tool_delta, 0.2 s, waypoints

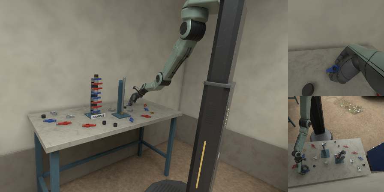R -106 440 1605, -46 88 -10, -21 0 98, 24, tips 20 26 149, 20 86 150, 8 52 89, -14 48 80. Base. Camera 1205, 2 21 98, 100 -9 0

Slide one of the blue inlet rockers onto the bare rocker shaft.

R496500506500500500500t500500500i499500500m500501501r500500499
